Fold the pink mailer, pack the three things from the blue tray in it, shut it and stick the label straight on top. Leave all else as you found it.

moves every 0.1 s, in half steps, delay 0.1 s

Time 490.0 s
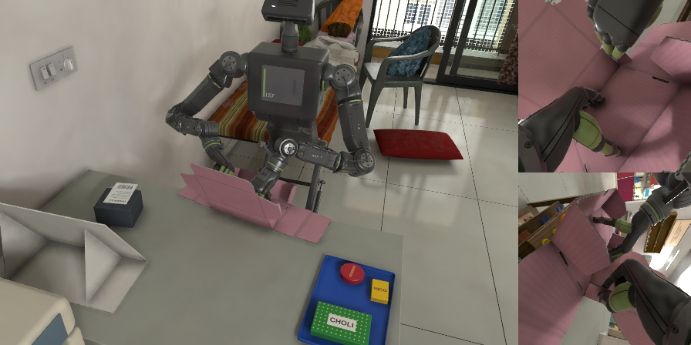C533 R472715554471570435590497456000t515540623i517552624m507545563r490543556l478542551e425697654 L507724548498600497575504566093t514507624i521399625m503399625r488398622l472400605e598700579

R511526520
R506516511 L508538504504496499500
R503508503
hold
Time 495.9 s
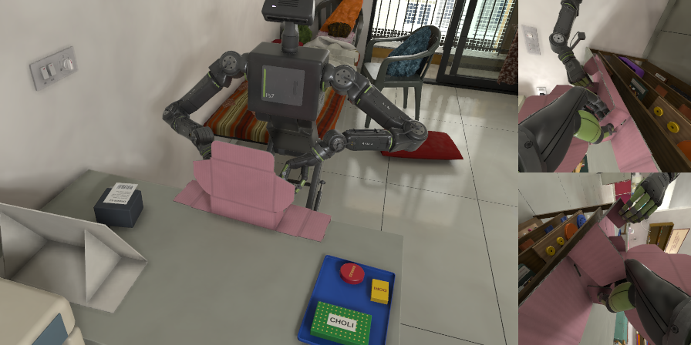C533 R473720552480572434594494466000t516540623i517552624m507545563r490543556l478542551e422694654 L536712554475579444593503463015t515469624i521438625m504439625r487439622l472437609e642675587

Lt500497500i500505500m500504500r500505500l500505500
Li500503501m500503501
Lt499501502i500502501m500503501
Lt499499501m500504500
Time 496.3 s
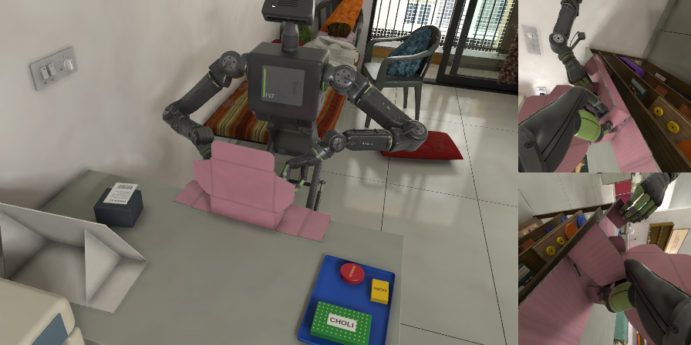C533 R473720552480572434594494466000t516540623i517552624m507545563r490543556l478542551e422694654 L536711554475579444593503463007t516464623i521443625m504441625r487444622l472441609e642675587

Lm500501500
Lt501492497i500505498m500503499
Lt502484494i500509497m500504498
Lt502485494i500510497r500506500l500506500
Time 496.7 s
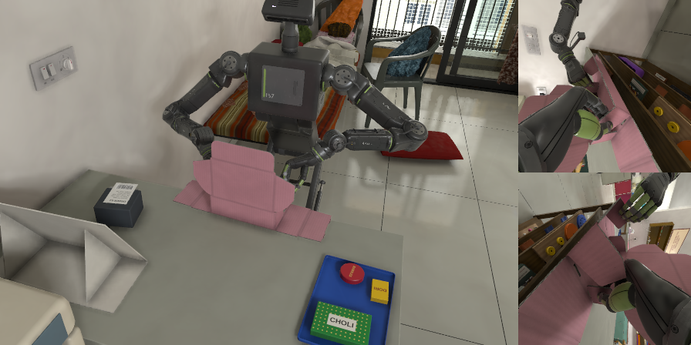C533 R473720552480572434594494466000t516540623i517552624m507545563r490543556l478542551e422694654 L536711554475579443593503463001t515461623i521446625m504444625r487444622l472442609e642675587

Lt502481492i499514495m500505498
hold
Lt502481492r501505498l501502500
L500500500t502480491
